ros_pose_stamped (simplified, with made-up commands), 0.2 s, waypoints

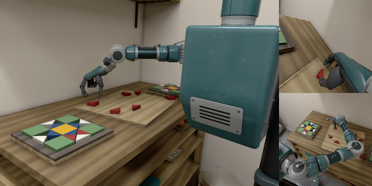R 659 -58 65, 2 2 -100, 82 57 3, 44, tips 15 17 124, 23 77 125, 6 76 125, -10 40 66, -22 39 60. Base. Camera -108 494 330, 64 -73 -26, -74 -67 5
pose: {position: {x: 0.6594, y: -0.0579, z: 0.0650}, orientation: {x: 0.462, y: 0.887, z: 0.013, w: 0.007}}
gripper: {position: 0.0440}
thumb: {thumb_x: 0.0150, thumb_y: 0.0175, thumb_z: 0.1243}
index: {index_x: 0.0234, index_y: 0.0766, index_z: 0.1250}
middle: {middle_x: 0.0063, middle_y: 0.0763, middle_z: 0.1251}
ring: {ring_x: -0.0098, ring_y: 0.0401, ring_z: 0.0662}
little: {little_x: -0.0217, little_y: 0.0390, little_z: 0.0600}
base: {forward: 0.0000, left: 0.0000, turn_left: 0.000}

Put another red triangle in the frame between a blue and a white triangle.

pose: {position: {x: 0.6642, y: -0.0630, z: 0.0533}, orientation: {x: 0.464, y: 0.885, z: 0.012, w: 0.010}}
gripper: {position: 0.0442}
thumb: {thumb_x: 0.0151, thumb_y: 0.0178, thumb_z: 0.1243}
middle: {middle_x: 0.0063, middle_y: 0.0762, middle_z: 0.1251}
ring: {ring_x: -0.0099, ring_y: 0.0401, ring_z: 0.0663}
little: {little_x: -0.0210, little_y: 0.0390, little_z: 0.0597}
base: {forward: -0.0001, left: 0.0000, turn_left: 0.000}
